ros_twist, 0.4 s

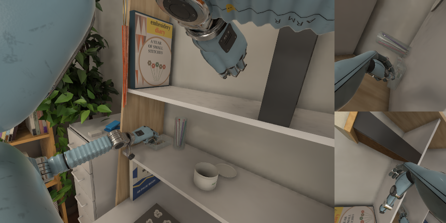R 461 10 523, 51 86 6, 79 -45 -42, 108, tips 16 23 126, 25 155 127, 7 155 127, -11 156 122, -28 156 103. L 627 389 47, 44 32 -84, -90 19 -39, 0, tips 17 -81 125, 25 -96 127, 8 -94 127, -11 -87 122, -28 -93 106. Camera 67 -189 478, 73 62 -29, 66 -75 6

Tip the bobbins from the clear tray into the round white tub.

right_twist: {linear: {x: 0.000, y: 0.000, z: 0.000}, angular: {x: 0.00, y: 0.00, z: 0.00}}
right_gripper: {position: 0.108}
right_thumb: {thumb_x: 0.000, thumb_y: 0.000, thumb_z: 0.000}
right_index: {index_x: 0.000, index_y: 0.000, index_z: 0.000}
right_middle: {middle_x: 0.000, middle_y: 0.000, middle_z: 0.000}
right_ring: {ring_x: 0.000, ring_y: 0.000, ring_z: 0.000}
right_little: {little_x: 0.000, little_y: 0.000, little_z: 0.000}
left_twist: {linear: {x: 0.000, y: 0.000, z: 0.000}, angular: {x: 0.00, y: 0.00, z: 0.00}}
left_gripper: {position: 0.004}
left_thumb: {thumb_x: -0.003, thumb_y: 0.043, thumb_z: 0.016}
left_index: {index_x: 0.005, index_y: -0.039, index_z: 0.013}
left_middle: {middle_x: 0.006, middle_y: -0.040, middle_z: 0.011}
left_ring: {ring_x: 0.000, ring_y: -0.013, ring_z: 0.000}
left_little: {little_x: 0.001, little_y: -0.011, little_z: 0.000}
